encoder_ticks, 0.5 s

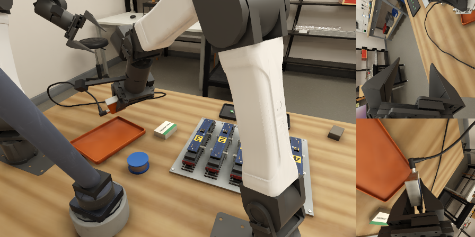R joints 61 22 100 25 93 95, 271 151 68, 32 45 -83, 48 68 55, 19. L joints -25 15 86 76 35 20, 403 295 211, 37 -73 -58, -50 37 -79, 75. Camera -186 -238 393, 77 33 -54, 39 -92 -1
2743,2296,3187,2329,3110,3129,19,1767,2219,3025,2907,2449,2278,75

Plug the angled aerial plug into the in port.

2765,2278,3241,2293,3130,3149,9,1767,2219,3025,2907,2449,2278,75
